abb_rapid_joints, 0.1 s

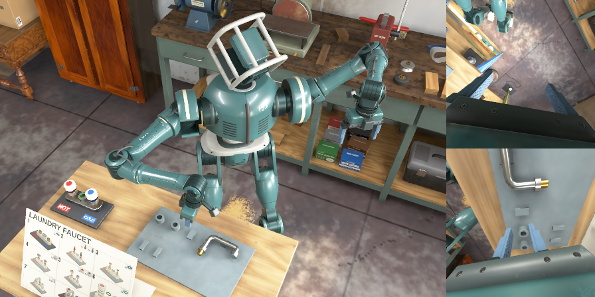R joints 81 55 -77 115 -92 106 -1, 393 -255 106, -9 -13 -99, 87 -50 -2, 34. L joints 7 122 20 113 130 -99 30, 310 354 325, 0 0 -100, 0 100 0, 110. Torso joints 377. Base. Camera 1277 -284 1384, -68 12 -72, 17 98 -1
T_ROB_R: MoveAbsJ [81.1,55.2,-77.5,114.8,-91.7,106.2,-1.2], vmax, fine, tool0;
T_ROB_R: g_MoveTo 33.7;
T_ROB_L: MoveAbsJ [6.8,121.6,20.0,113.1,130.1,-99.4,30.5], vmax, fine, tool0;
T_ROB_L: g_MoveTo 110.0;
Set_torso [376.8];
Set_base [0.0,0.0,0.0];

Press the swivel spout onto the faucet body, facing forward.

T_ROB_R: MoveAbsJ [88.5,45.4,-85.7,107.4,-88.1,103.1,6.0], vmax, fine, tool0;
T_ROB_R: g_MoveTo 33.1;
T_ROB_L: MoveAbsJ [6.7,122.7,20.9,111.5,131.2,-100.4,29.8], vmax, fine, tool0;
Set_torso [365.7];
Set_base [-0.1,-0.1,0.0];
